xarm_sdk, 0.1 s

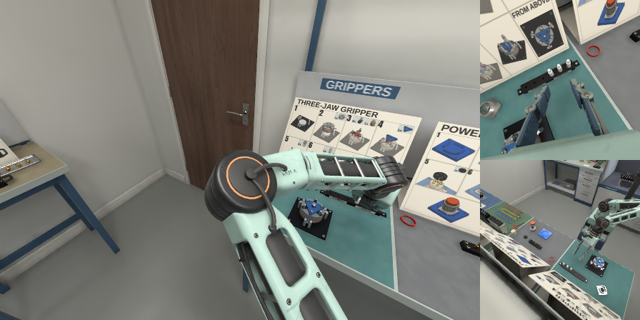R 592 20 112, 58 -15 -80, -25 -97 1, 50. Base. Camera -5 180 606, 70 41 -59, 51 -86 0
arm.set_servo_cartesian([592.2, 19.6, 112.1, 179.6, -36.9, -13.9])
arm.set_gripper_position(307)
base.move(0.0, 0.0, 0.0)

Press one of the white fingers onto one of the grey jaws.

arm.set_servo_cartesian([609.2, -8.3, 107.4, 179.5, -43.8, -7.9])
base.move(0.1, 0.0, 0.0)
